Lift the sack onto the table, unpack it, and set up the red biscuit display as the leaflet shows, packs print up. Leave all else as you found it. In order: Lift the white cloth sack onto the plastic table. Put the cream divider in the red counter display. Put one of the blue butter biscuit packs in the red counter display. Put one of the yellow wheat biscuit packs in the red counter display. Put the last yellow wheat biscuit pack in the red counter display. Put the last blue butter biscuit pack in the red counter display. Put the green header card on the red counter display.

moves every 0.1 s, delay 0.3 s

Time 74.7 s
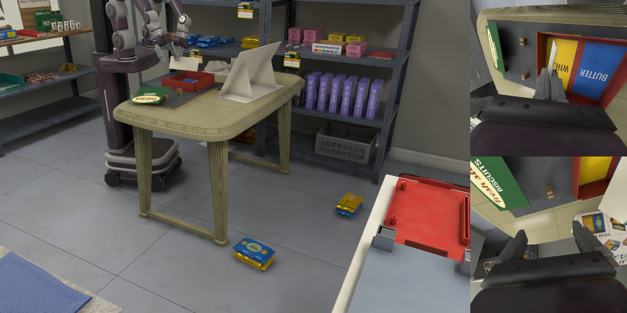C526 R411610760540589478552497585090e344511800 L414622811483594470550534579006e387521867

L504505509510497492500
L502502505505498496500
R499499501
hold
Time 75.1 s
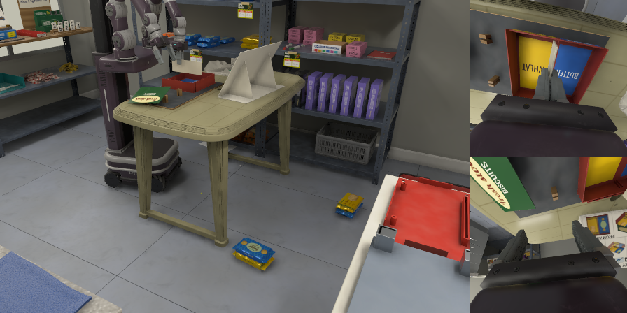C526 R409611759540588475553500585090e344511800 L416627819498600497546503589006e386523861

hold
hold
hold
R500499501 L500500502
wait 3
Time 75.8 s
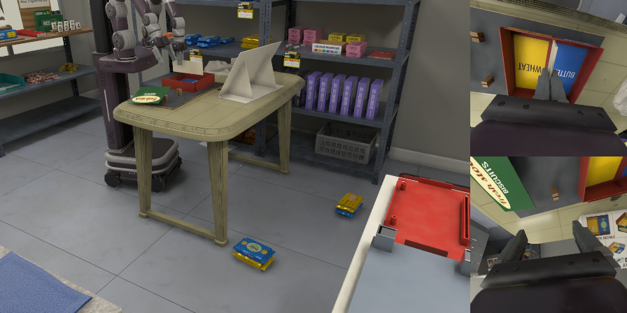C526 R409611759540588475553500585090e344511800 L416628819500600500545500590006e385523860

L499504503
L500509504
L500512503
L500511501
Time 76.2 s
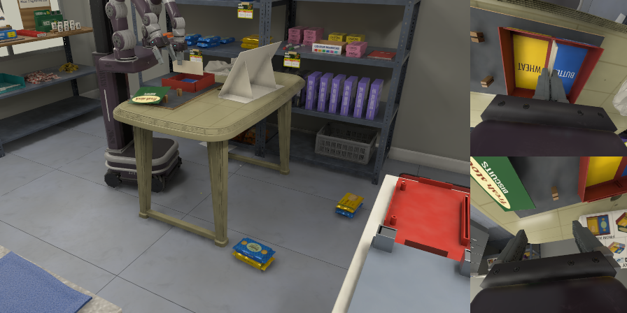C526 R409611759540588475553500585090e344511800 L416628820500600500545500590006e385523860

L499507501500500499500
L499502501
hold
hold
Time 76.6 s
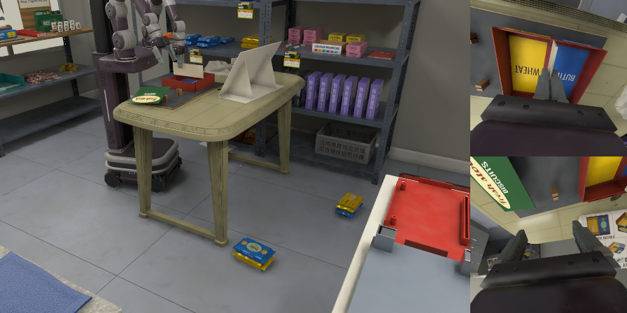C526 R409611759540588475553500585090e344511800 L416633820500600500545500590006e387525858

hold
L501500500
L502500499
L503500499
L502501499
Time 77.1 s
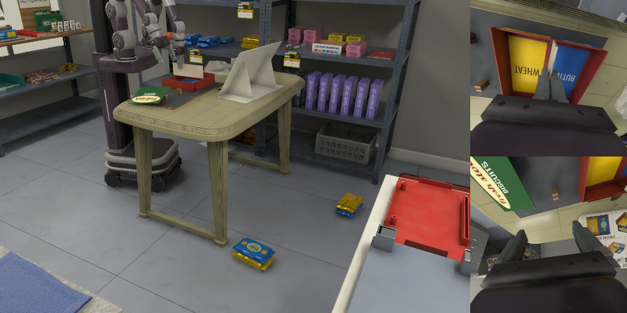C526 R409611759540588475553500585090e344511800 L416633820500600500545500590006e387525858

L501502499
L501504500
L500505500
L500505501
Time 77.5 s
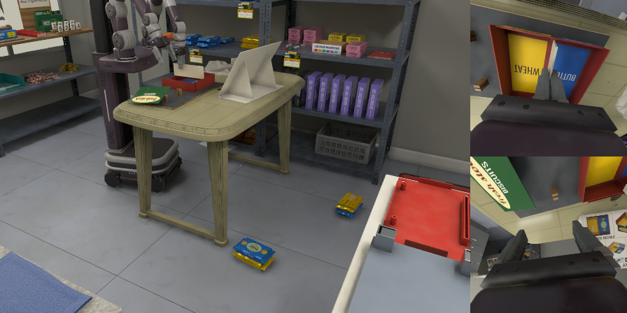C526 R409611759540588475553500585090e344511800 L417634820500600500544500590006e388526857

L500505501
L499505501
L499505501
L500505501
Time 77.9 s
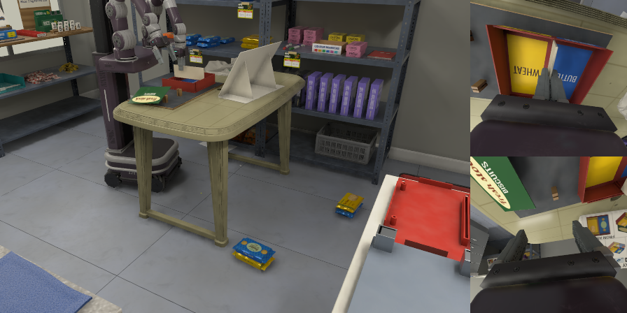C526 R409611759540588475553500585090e344511800 L418636820500600500545500590006e389527856

L500504501
L499504501
L499505501
L500505501
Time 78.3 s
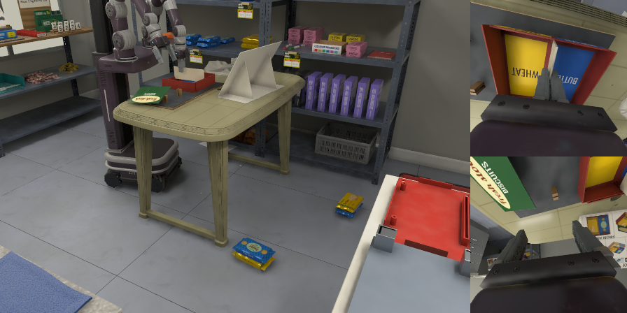C526 R409611759540588475553500585090e344511800 L418639820500600500545500590006e389528855

L500505501
L499505501
L499505501
L499505500
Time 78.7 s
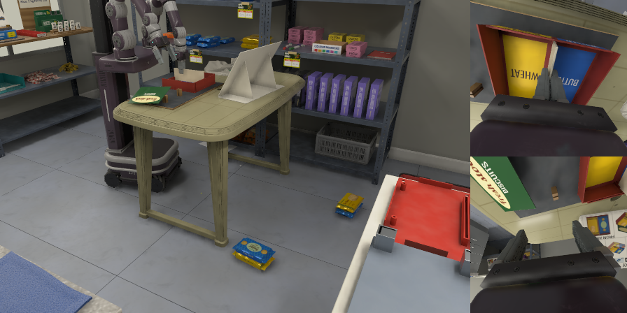C526 R409611759540588475553500585090e344511800 L418641820500600500545500590006e390529854

L500505500
L500504501
L500504501
L499505501
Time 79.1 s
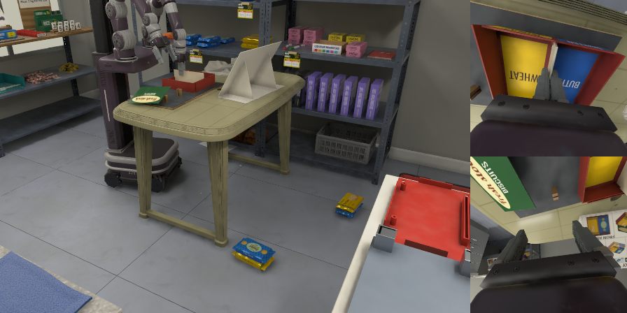C526 R409611759540588475553500585090e344511800 L418644820500600500545499590006e391531853

L500499501
hold
L499499501
hold
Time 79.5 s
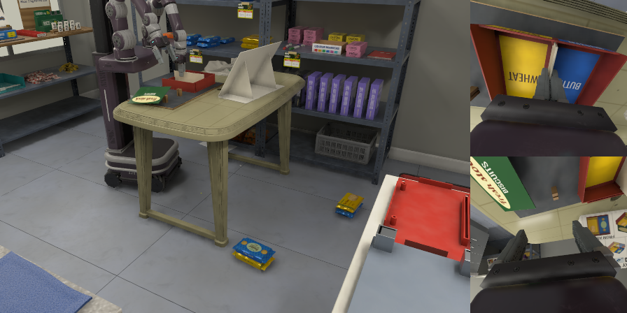C526 R409611759540588475553500585090e344511800 L418645819500600501545500590006e392532852

hold
hold
L500501501
L500502501
hold
